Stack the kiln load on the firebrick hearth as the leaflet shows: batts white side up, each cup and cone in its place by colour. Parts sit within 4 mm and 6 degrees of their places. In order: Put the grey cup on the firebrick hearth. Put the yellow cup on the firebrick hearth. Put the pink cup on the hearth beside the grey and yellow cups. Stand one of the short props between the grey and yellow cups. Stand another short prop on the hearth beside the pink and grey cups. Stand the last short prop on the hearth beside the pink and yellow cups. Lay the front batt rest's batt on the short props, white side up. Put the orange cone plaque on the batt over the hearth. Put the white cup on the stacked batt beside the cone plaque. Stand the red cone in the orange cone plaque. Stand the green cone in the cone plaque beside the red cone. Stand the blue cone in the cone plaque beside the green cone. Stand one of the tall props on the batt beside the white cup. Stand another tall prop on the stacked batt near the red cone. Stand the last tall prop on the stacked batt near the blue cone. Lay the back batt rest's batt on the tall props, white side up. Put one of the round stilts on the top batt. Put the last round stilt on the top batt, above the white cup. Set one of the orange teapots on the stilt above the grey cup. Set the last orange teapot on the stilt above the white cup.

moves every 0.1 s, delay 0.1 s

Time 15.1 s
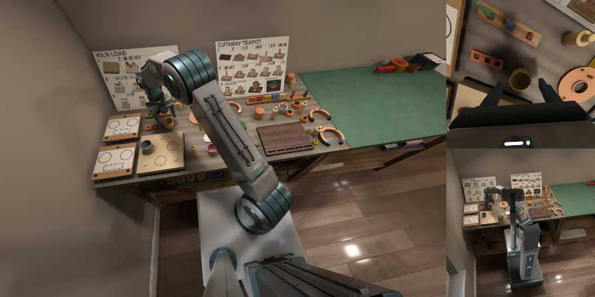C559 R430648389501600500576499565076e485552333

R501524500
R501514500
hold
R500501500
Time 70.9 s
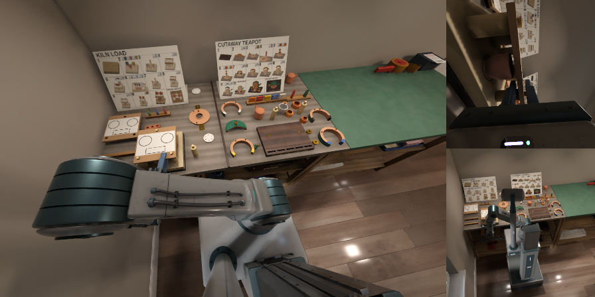C559 R442637330501499600501400499019e460553267

R501497472499500500500
R501478477494499500500
R500460487488498500513
R493457508482497500500
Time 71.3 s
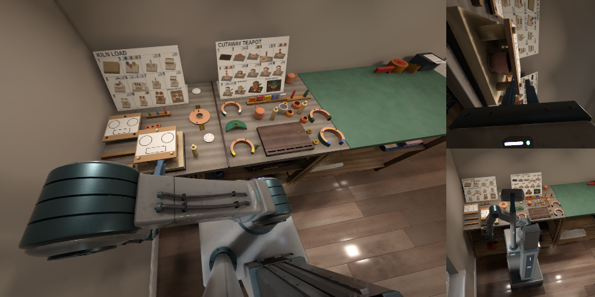C559 R442634320500502600501400502019e465549263

R483466528479496499511
R475484545476496499500
R472500553474496499507
R470508556472495498500
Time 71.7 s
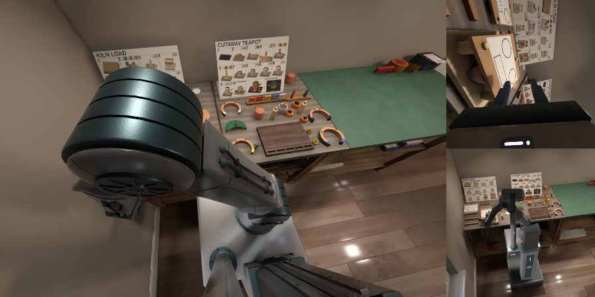C559 R435620333495536593499407536050e486529275

R470509556471495497500
R471508556470495497500
R470508556470494498500
R469508556471494498500
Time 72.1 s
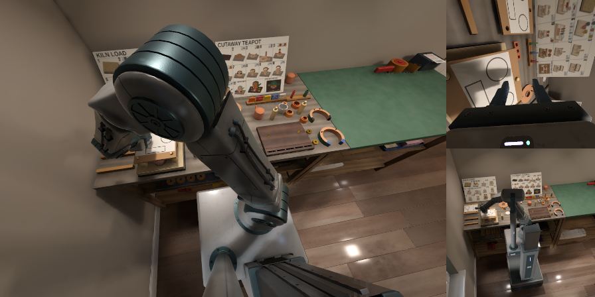C559 R423624356493571570491430570050e491527291

R471508555471495497500
R473511552473495496500
R475516548474495496500
R482533535476496496500
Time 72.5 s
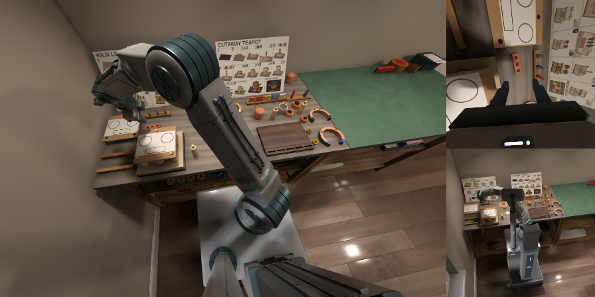C559 R411627378494593537482463591050e487538316

R489551521478496495500
R495556508482497496500
R499550501486498497500
R501533498492499498500
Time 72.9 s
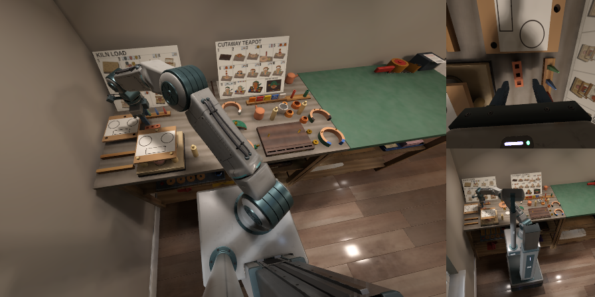C559 R407646386499600507476493597050e480562337

R501518498496499499500
R500507499
R501504500
hold
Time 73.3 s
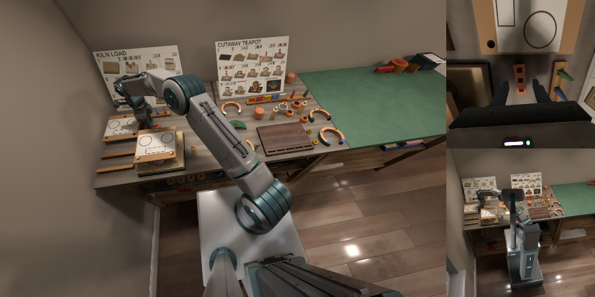C559 R407653386501600501475499597050e477569341

hold
hold
R501510500
R502519499499500500500
R501519500
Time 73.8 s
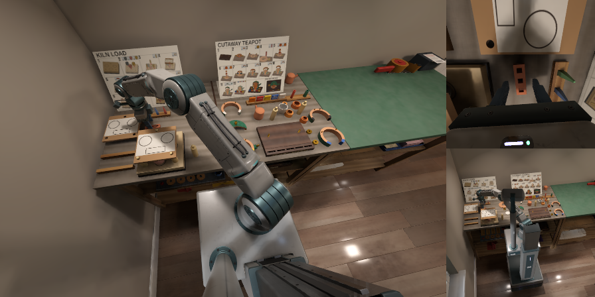C559 R407655386501600501475499597050e477570341

R500510500
R500504500
hold
hold
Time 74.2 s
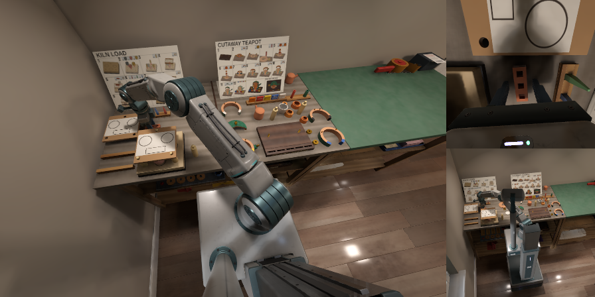C559 R407660386501600500475500597050e477573342

R500499500500500500467
hold
R500500500
hold
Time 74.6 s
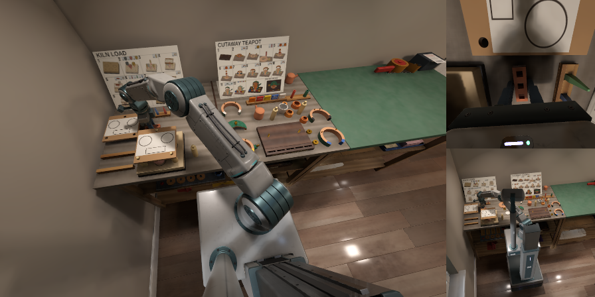C559 R407660386501600500475500597025e477573342

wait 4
R500501500
hold
hold
R500489500
R500476499
R501460497500501500500
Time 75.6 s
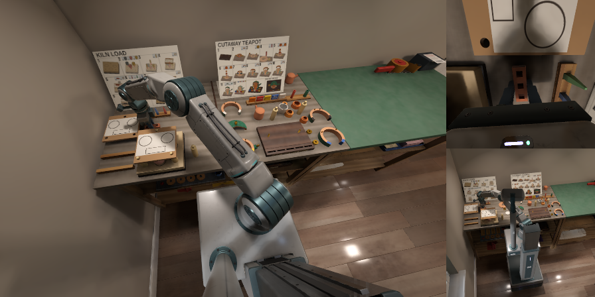C559 R407658386501600500475500597025e477572342

R503452493
R508447483500502500500
R513449472
R519458460500502499500
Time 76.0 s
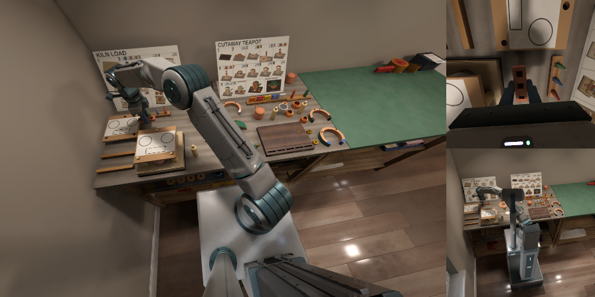C559 R409638381500600501477499597025e481561337

R523470451500502499500
R526481446500502500500
R528489444499503500500
R529497443499503499500
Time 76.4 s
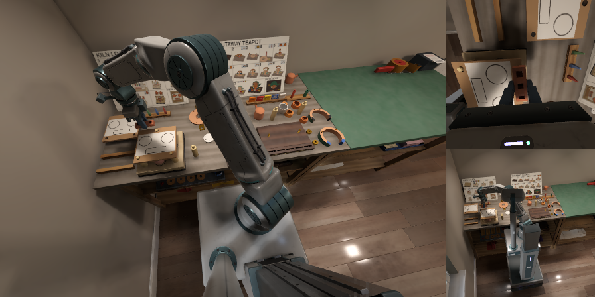C559 R419626360500600502480498598025e491541325

R528503445
R523509454500501499500
R518513466499501500500
R510513481499501500500
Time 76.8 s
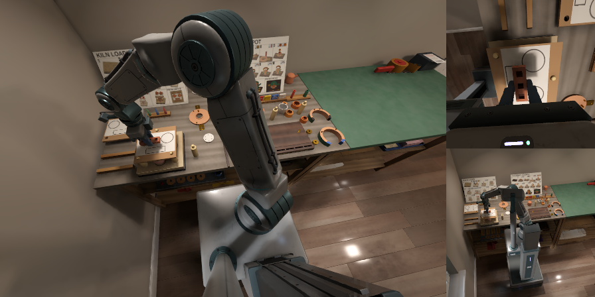C559 R430629339501600502482498598025e500529313

R504509492
R501505498
R500503500
hold
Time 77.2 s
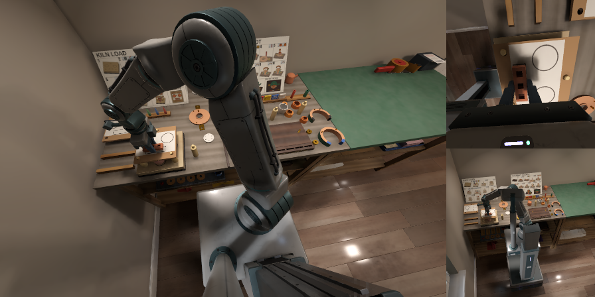C559 R432632336501600501483499599025e501528311

hold
R500500500
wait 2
R501504500
R502508501
R501508501
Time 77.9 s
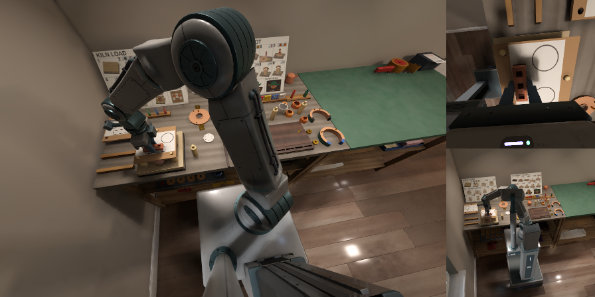C559 R432633336501600501483499599025e501528311

R500505500
R500502500
R501501500500500501510
hold
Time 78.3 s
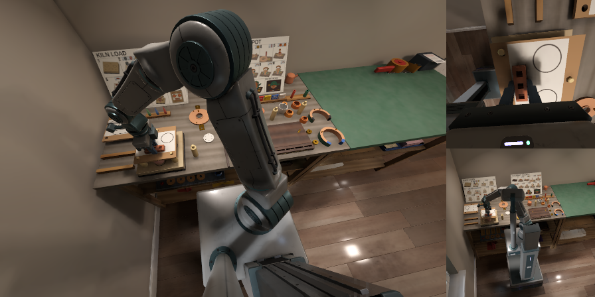C559 R432636336501600501483499599025e500529312

hold
hold
hold
hold
R500488500
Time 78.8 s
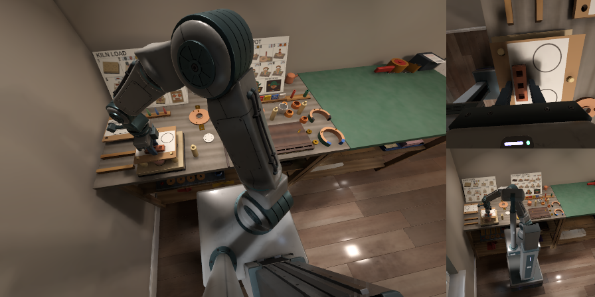C559 R432636336500600501483499599035e501529312

R502477501
R515473508500502500500
R532478516500505500515
R546486524500506500500
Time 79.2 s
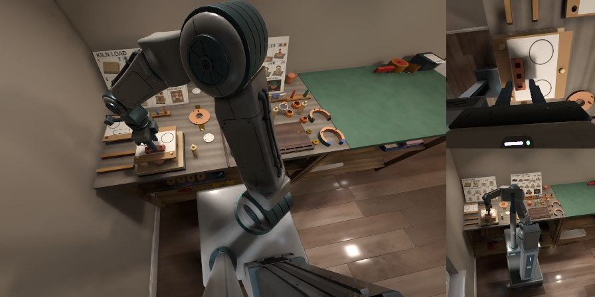C559 R436627338500600501485499599035e505526309

R553494527500507500525
R556500529500508499500
R557501530500509499511
R557500529500509500500
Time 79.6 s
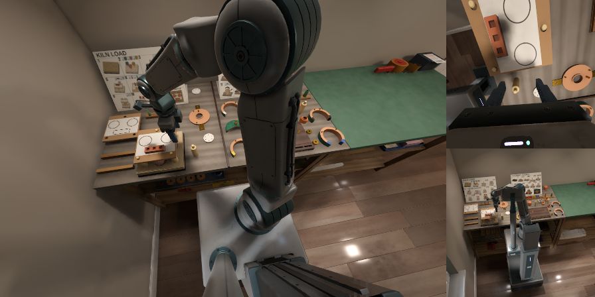C559 R459625349501600501496499600075e516521304

R557500529500510500500
R557500529500510500500
R557501530500511499500
R557501529500511499500
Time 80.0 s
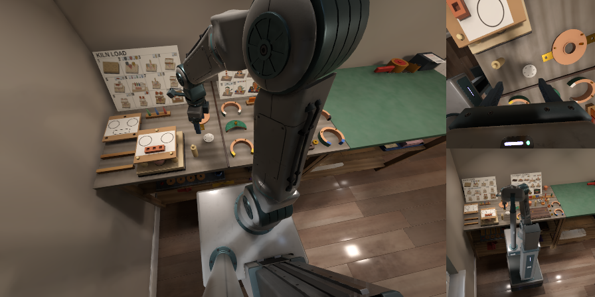C559 R483625362500600501510499599076e524519302

R556501529500511500500
R556501529500511500500
R557501529500512499500
R557501529501512499500
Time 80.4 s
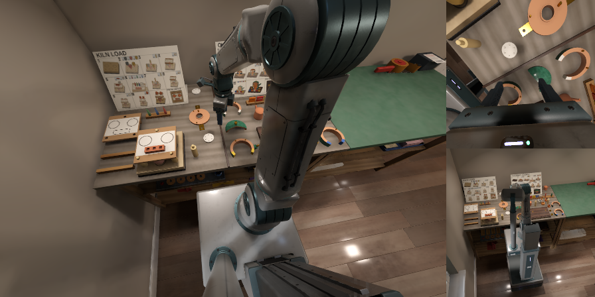C559 R507626374500600500527500596076e530520304

R557501529501512500500
R557501528500512500500
R557501528500512499500
R557501529500511499500
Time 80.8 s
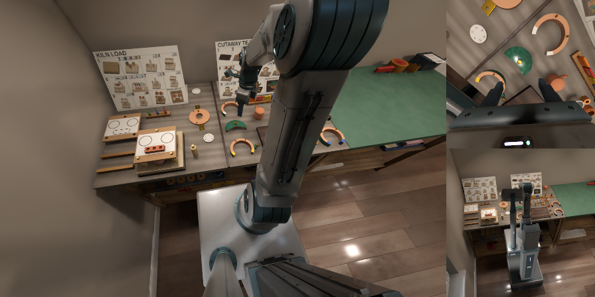C559 R531626386500600500544500590076e535522311

R557501529500511499500
R557501529500511500500
R556501528501511500500
R557501528501511500500
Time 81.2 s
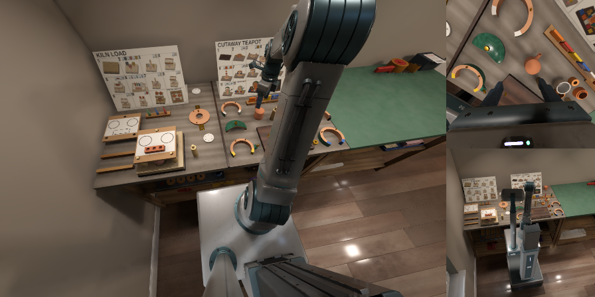C559 R552626396500600500556500583076e542526321

R557502528500510499500
R557503529500509499500
R554506528500509500500
R547521523500508500500
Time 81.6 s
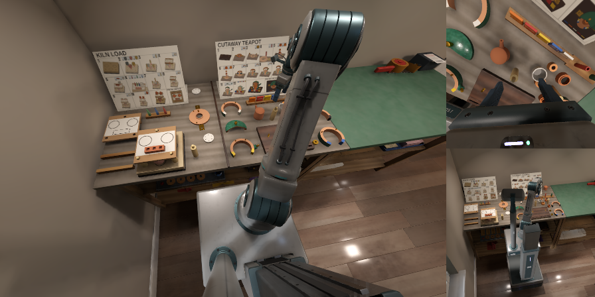C559 R579627410501600499569500573076e551535332

R536537517501507500500
R519543510501506499500
R506539503501505499500
R499527500
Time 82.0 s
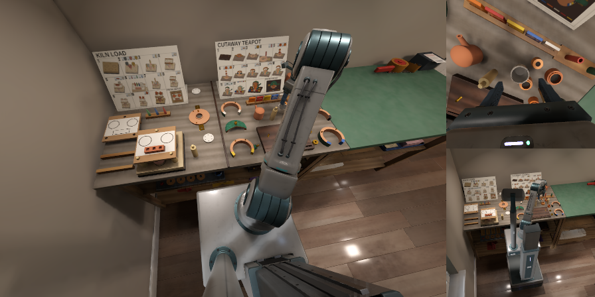C559 R591641416501600499576500565076e559546343

R499515500500501500500
R500506500
hold
hold
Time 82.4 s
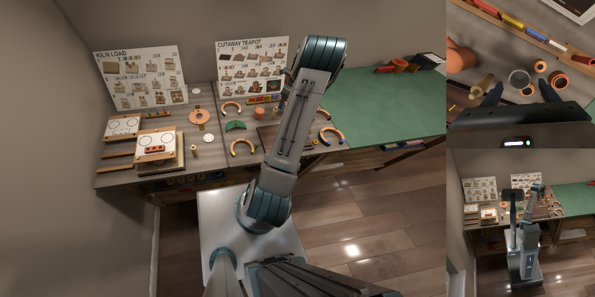C559 R591647416501600499577500564076e560549346

hold
R498514500e497505505
R497526500
R497526500
R500515500
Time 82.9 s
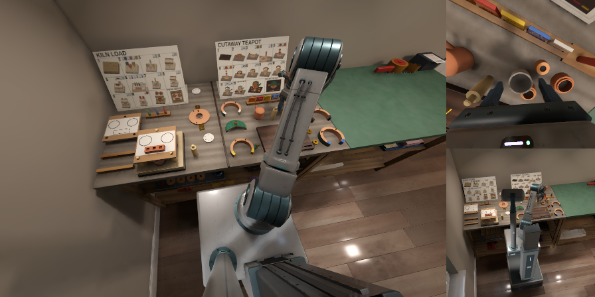C559 R591651416501600499577500564076e560551348

R500507499
R500503499500500500472
hold
R500503499
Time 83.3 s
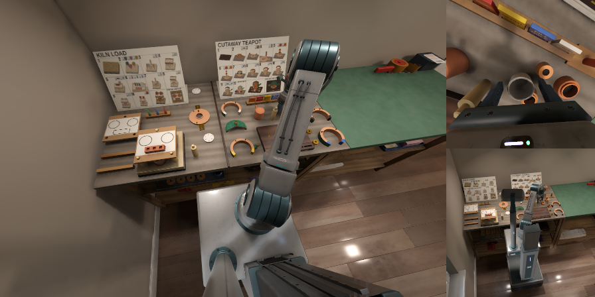C559 R591656417501600501577499564072e560553349

hold
hold
R500501500500500500495
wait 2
R500489500
R500476500
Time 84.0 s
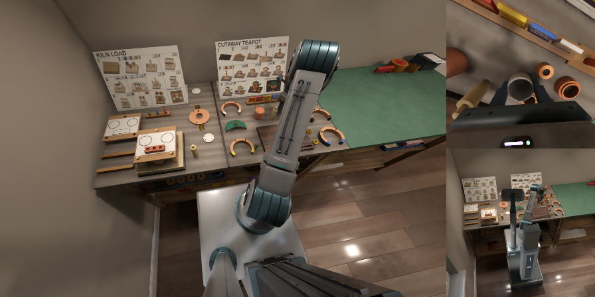C559 R591657416501600500577499564051e560553349

R500459501
R499449500
R493443498
R483444494
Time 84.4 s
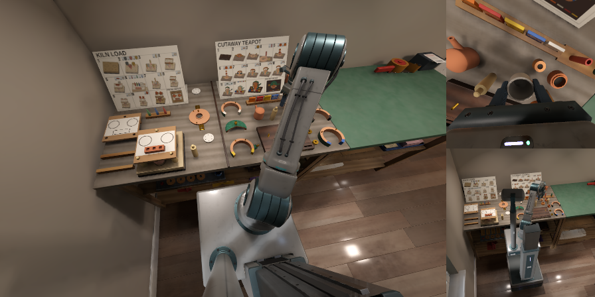C559 R591645416501600500577499564051e558547344

R465460486
R450479479
R442492475
R441497474
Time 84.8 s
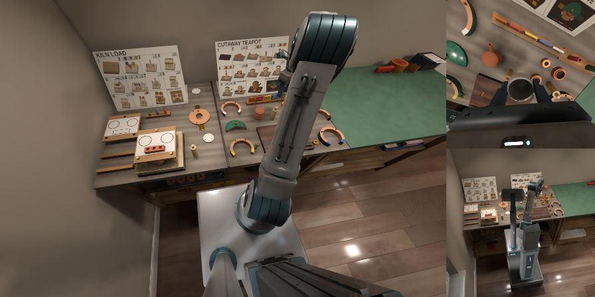C559 R577625411501600500577499564051e550536334

R440499474
R440499474
R441499474
R441499474
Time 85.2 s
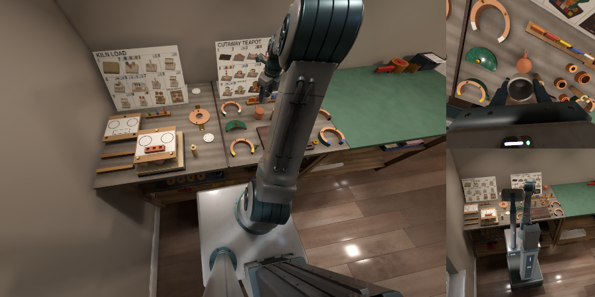C559 R555624401501600500577499564051e540527323

R441499474
R441499474
R441499474
R440500474
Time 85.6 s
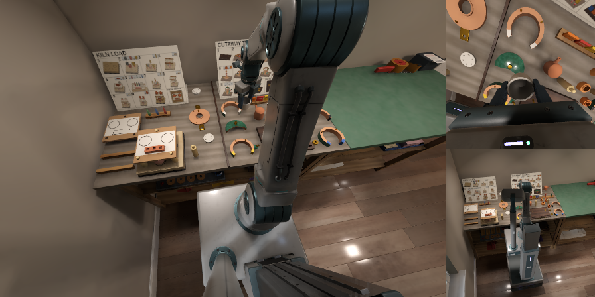C559 R527624389501600501577499564051e532523313

R440500474
R441499474
R441499474
R441500474
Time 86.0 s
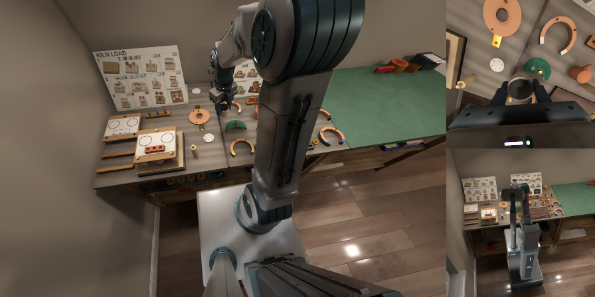C559 R502624378501600501577499564051e526521307

R440500474
R441500474
R441500474
R441499474
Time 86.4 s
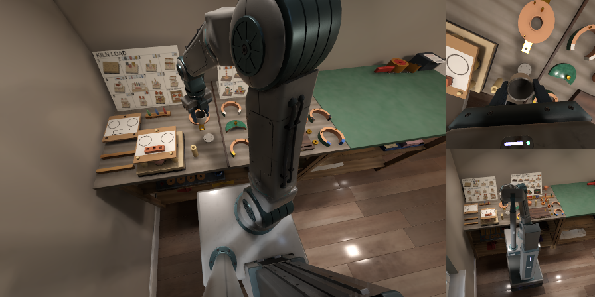C559 R477624367501600501577499564051e520521306

R441500473
R443501474
R451506479
R463510484
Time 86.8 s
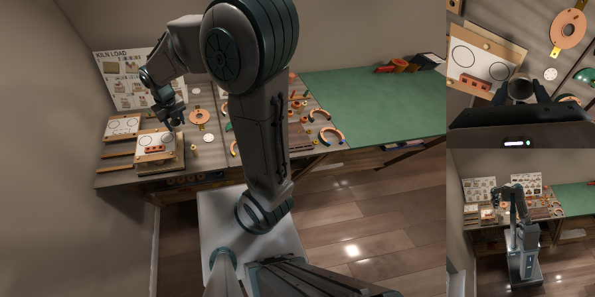C559 R452624356501600501577498564051e510524307

R479511490
R492508496
R499504500
R500502500
